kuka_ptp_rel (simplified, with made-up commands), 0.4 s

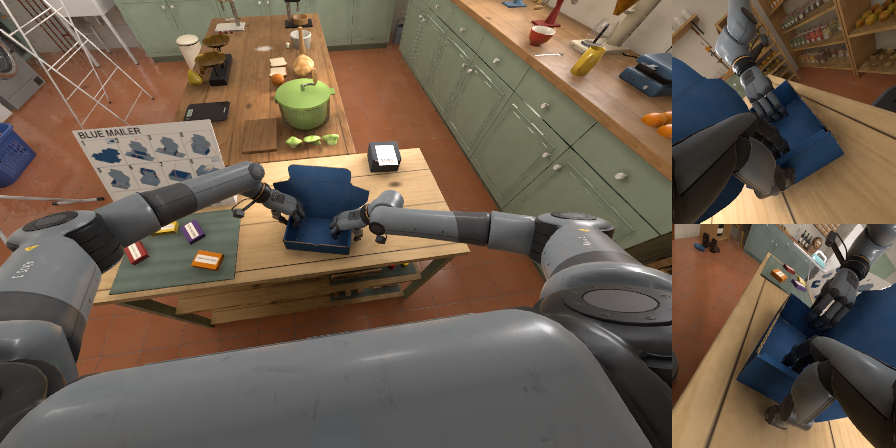R joints 35 53 -72 102 65 -30 -19, 477 -97 798, 1 1 -100, 34 94 2, 53, tips 17 12 124, 27 84 125, 6 80 125, -16 81 121. L joints 55 43 -74 76 113 -53 -77, 539 90 835, -1 -4 -100, 19 98 -5, 14, tips 17 -33 122, 25 -61 123, 6 -64 123, -14 -63 121. Torso joints 754. Head -8 59. Camera 114 -9 1493, 51 -7 -85, -14 -99 0

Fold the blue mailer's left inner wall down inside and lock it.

R: PTP_REL {A1 -0.01, A2 -0.10, A3 0.02, A4 0.02, A5 -0.26, A6 -0.08, A7 0.22}
R: GRIP(54.8)
R: SET_index({index_x 0.0, index_y -2.9, index_z 0.9})
L: PTP_REL {A1 0.61, A2 -0.19, A3 -1.46, A4 0.84, A5 -2.14, A6 1.01, A7 2.36}
L: GRIP(17.3)
L: SET_thumb({thumb_x -1.2, thumb_y 7.2, thumb_z 1.6})
L: SET_index({index_x -0.3, index_y -3.5, index_z 1.4})
L: SET_middle({middle_x 0.0, middle_y -0.3, middle_z 1.4})
L: SET_ring({ring_x -0.6, ring_y -1.4, ring_z 0.1})
